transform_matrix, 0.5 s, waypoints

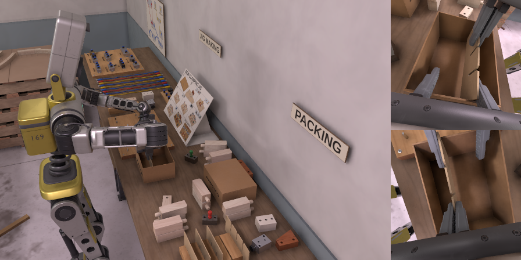R 370 25 92, 9 26 -96, 100 -2 8, 3. L 401 118 80, -1 -74 -67, -100 2 0, 63. Base. Camera 110 -1416 1136, 27 81 -53, 95 -32 0
right matrix: -0.002 0.996 0.085 0.370 0.966 -0.020 0.258 0.025 0.259 0.083 -0.962 0.092; gripper: 0.003
left matrix: -0.015 -1.000 -0.014 0.401 -0.672 0.021 -0.741 0.118 0.741 -0.002 -0.672 0.080; gripper: 0.063
base: 0.000 0.000 0.000

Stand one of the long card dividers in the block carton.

right matrix: -0.004 0.997 0.083 0.370 0.966 -0.017 0.258 0.025 0.258 0.082 -0.963 0.069; gripper: 0.025
left matrix: -0.013 -1.000 -0.015 0.401 -0.671 0.020 -0.741 0.118 0.741 0.000 -0.671 0.080
